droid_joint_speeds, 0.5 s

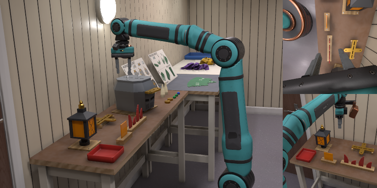R joints -2 0 83 0 97 65, 648 20 342, 0 0 -100, 89 45 0, 48. Camera -378 1415 641, 54 -81 -24, -84 -54 -4

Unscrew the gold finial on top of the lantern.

[-0.33, 0.21, -0.22, -0.01, 0.01, 1.28, 0.57]
